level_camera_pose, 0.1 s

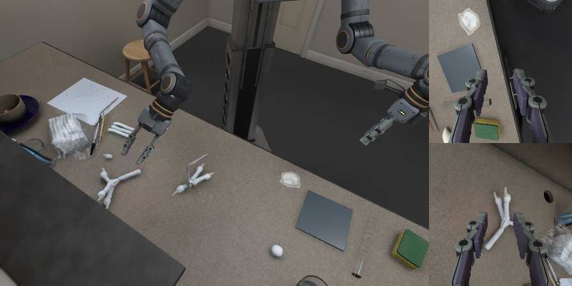R -221 585 426, -56 69 -47, -83 -44 34, 36. L 477 557 482, -30 95 -1, 69 22 69, 36. Camera 1535, 2 78 63, 100 -2 0
R445646356444569453417456534036 L619639371470595499569522569036

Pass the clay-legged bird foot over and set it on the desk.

R449653367458580458409463520036 L619639370
